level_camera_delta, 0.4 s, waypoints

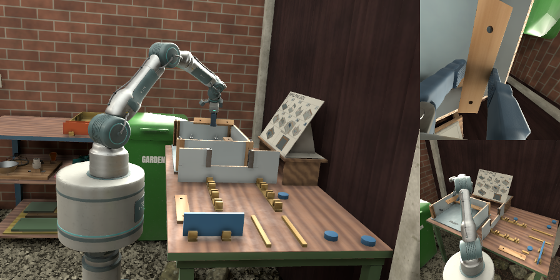R 44 331 1970, 3 79 61, 3 -61 79, 47. Base. Camera 1312, 2 23 97, 100 -7 0

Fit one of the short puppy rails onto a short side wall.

R457523573501483501496 B500500500
